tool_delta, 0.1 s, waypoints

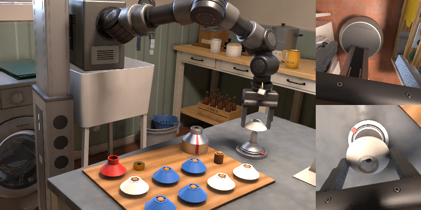R 365 427 1175, 0 100 0, -100 0 4, 77. L -47 273 1687, 0 100 0, 53 0 -85, 110. Base. Camera 536, 2 30 95, 100 -6 0

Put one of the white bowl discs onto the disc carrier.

R500500529500500501493 L500500500 B500500500
